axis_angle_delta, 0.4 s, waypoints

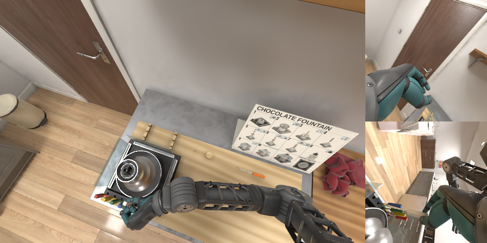R 149 186 287, 31 78 -54, -91 41 7, 2, tips 17 34 124, 18 56 126, 6 45 63, -10 43 56. L 158 490 467, 53 -77 -34, -82 -57 0, 14, tips 15 -32 124, 21 -61 125, 4 -61 125, -13 -61 122. Base. Head 0 68. Camera 217 0 870, 37 0 -93, 0 -100 0

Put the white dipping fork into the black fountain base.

right position: -2.8 1.9 -6.1; rotation: 0.48 -0.08 0.87 5.3; gripper: 0.0; thumb: 0.2 1.5 -0.5; index: 0.1 -1.5 -0.6; middle: 0.0 0.0 0.0; ring: 0.0 -0.1 0.0
left position: 0.0 0.0 0.0; gripper: 1.4; thumb: 0.0 0.0 0.0; index: 0.0 0.0 0.0
base: 0.0 0.0 0.1
